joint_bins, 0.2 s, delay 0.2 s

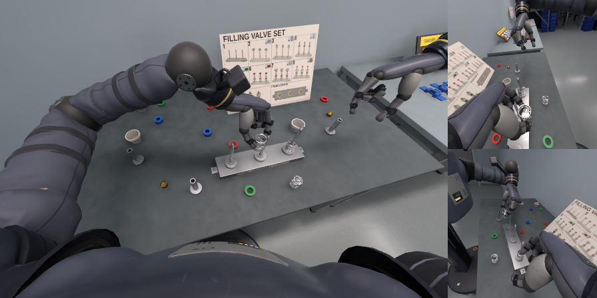R joints 111 71 -99 88 141 -94 -38, 423 -330 241, -43 16 -89, 34 94 0, 27, tips 15 18 124, 15 76 125, 7 43 74, -10 40 66, -21 39 60. L joints 77 27 -64 123 83 -69 52, 356 -69 199, -36 -29 -89, -63 77 0, 14, tips 15 -27 124, 16 -67 125, 6 -45 63, -10 -42 56, -22 -41 51. Torso joints 684. Base. Camera 121 5 503, 55 3 -83, 6 -100 0

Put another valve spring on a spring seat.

128 128 128 128 128 128 128 71 128 128 128 128 128 128 128 128 128 128 128 128 128 128 128 124 133 135 113 154 117 83 0 128 128 128 128 128 128 128 128 128 128 128 128 128 128 128 128 128 128 128
